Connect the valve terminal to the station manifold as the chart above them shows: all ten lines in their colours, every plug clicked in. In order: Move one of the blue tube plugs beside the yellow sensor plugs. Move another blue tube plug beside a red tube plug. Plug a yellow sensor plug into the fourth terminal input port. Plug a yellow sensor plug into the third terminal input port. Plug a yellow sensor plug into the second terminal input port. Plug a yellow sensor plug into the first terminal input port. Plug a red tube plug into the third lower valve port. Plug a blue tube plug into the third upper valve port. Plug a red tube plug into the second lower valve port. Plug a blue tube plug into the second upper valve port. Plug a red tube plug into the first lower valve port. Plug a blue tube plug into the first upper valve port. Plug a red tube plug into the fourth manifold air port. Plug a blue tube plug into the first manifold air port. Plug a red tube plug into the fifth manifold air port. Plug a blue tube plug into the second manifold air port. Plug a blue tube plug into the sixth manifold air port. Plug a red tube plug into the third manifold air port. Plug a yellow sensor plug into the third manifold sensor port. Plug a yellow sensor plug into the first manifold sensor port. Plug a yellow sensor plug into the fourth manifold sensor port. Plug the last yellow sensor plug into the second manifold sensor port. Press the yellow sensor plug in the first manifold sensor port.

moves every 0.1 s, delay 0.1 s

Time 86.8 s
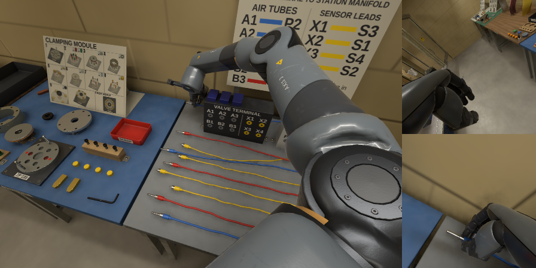C548 R493640422487599505538501592007t517536623i525559625m506561624r487542557e540545341 L362526196499600499599500485022t516472624i525434624m506434624r487460566e418543142 E465548

R501475497504496512500
R500468497504496515500t503522491i499488495m500488494r500501500
R500463497505496517500t504525490i499486495m500486494
R499461497505497517500t504528488i499485494m500485493
R498458497504498518500t505529487i499484494
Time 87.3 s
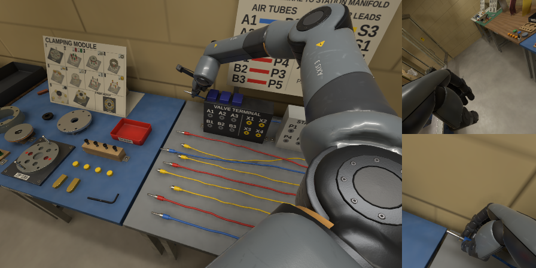C548 R492623421460591512532502595006t517536623i525558624m506560624r486543557e557534338 L362526196499600500599500485022t516472624i525434624m506434624r487460566e418543142 E465548

R498456497504499518500
R500454497505500517500
R500452496504500517500t504526488i499486494m500486493
R500451495504500516500t503522491i499488495m500489495r500500499e524490485
R500450496504499515500t504525489i499487494m500487494e522489484
